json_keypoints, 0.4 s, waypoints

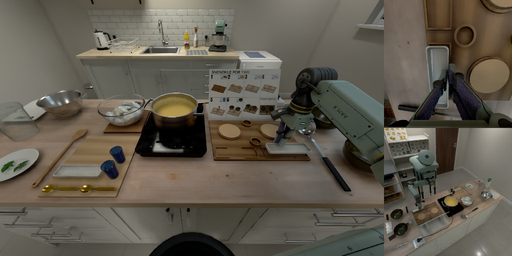R 632 -355 59, -2 0 -100, 100 0 -2, 2. Base. Head 0 40. Camera 241 0 458, 76 0 -64, 0 -100 0
{"arm": {"points": [634.4, -354.8, 178.7, 621.0, -355.2, 58.9, 643.4, -355.3, 58.5]}, "base": [0.0, 0.0, 0.000], "head": [-0.001, 0.700]}

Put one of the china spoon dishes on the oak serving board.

{"arm": {"points": [629.6, -357.9, 166.5, 623.7, -361.0, 46.3, 643.7, -361.1, 47.0]}, "base": [-0.2, 0.0, 0.000]}
